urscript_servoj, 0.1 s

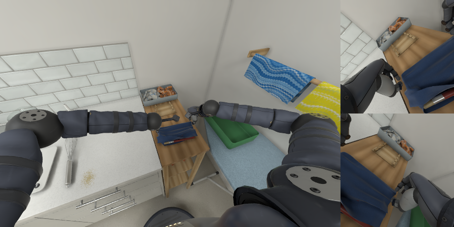R joints 51 67 -70 111 41 -55 54, 528 -312 958, 0 0 -100, 100 1 0, 10, tips 15 29 123, 15 64 125, 7 43 73, -10 40 65, -21 39 59. L joints 88 1 -114 87 48 -64 97, 540 -98 957, 0 0 -100, -99 13 0, 0, tips 16 -36 122, 17 -54 122, 6 -43 72, -10 -40 64, -21 -39 58. Torso joints 798. Base. Head -20 46. Camera 126 -28 1511, 66 -24 -72, -34 -94 0
servoj([0.8925, 1.1702, -1.2203, 1.9396, 0.7086, -0.9614, 0.9492]) # right
rq_move(229) # right
set_thumb([0.015, 0.029, 0.123]) # right
set_index([0.015, 0.064, 0.125]) # right
set_middle([0.007, 0.043, 0.073]) # right
set_ring([-0.010, 0.040, 0.065]) # right
set_little([-0.021, 0.039, 0.059]) # right
servoj([1.5358, 0.0188, -1.9888, 1.5153, 0.8388, -1.1189, 1.6879]) # left
rq_move(255) # left
set_thumb([0.016, -0.036, 0.122]) # left
set_index([0.017, -0.054, 0.122]) # left
set_middle([0.006, -0.043, 0.072]) # left
set_ring([-0.010, -0.040, 0.064]) # left
set_little([-0.021, -0.039, 0.058]) # left
set_torso([0.798])
set_base([0.000, 0.000, 0.0000])
set_head([-0.3503, 0.7975])

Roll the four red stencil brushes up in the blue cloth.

servoj([0.8769, 1.2025, -1.2167, 1.9880, 0.6960, -0.9661, 0.9732]) # right
rq_move(212) # right
set_thumb([0.015, 0.025, 0.124]) # right
set_index([0.015, 0.069, 0.125]) # right
set_middle([0.006, 0.044, 0.073]) # right
set_ring([-0.010, 0.041, 0.066]) # right
servoj([1.5454, 0.0438, -1.9891, 1.5810, 0.8203, -1.1208, 1.6890]) # left
rq_move(221) # left
set_thumb([0.015, -0.027, 0.124]) # left
set_index([0.015, -0.067, 0.125]) # left
set_middle([0.006, -0.043, 0.074]) # left
set_ring([-0.010, -0.040, 0.066]) # left
set_little([-0.021, -0.039, 0.060]) # left
set_base([0.000, 0.000, 0.0002])
